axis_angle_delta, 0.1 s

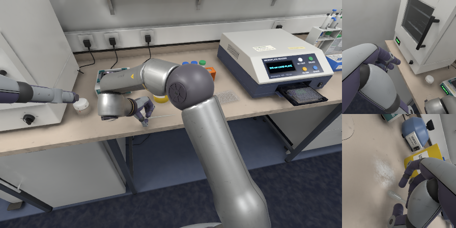R 543 -125 9, -11 -41 -91, 88 -46 10, 13, tips 17 26 114, 25 76 114, 5 36 98, -11 31 88. L 286 100 389, 67 -28 -68, -31 -95 9, 106, tips 17 12 136, 28 -115 137, 5 -116 138, -18 -116 134. Camera 45 -30 546, 65 -26 -72, -37 -93 0

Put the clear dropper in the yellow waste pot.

right position: 0.0 0.0 -0.5; gripper: 1.3; thumb: 0.0 0.0 0.0; index: 0.0 0.0 0.0; middle: 0.0 -0.1 0.0; ring: 0.0 0.0 -0.1
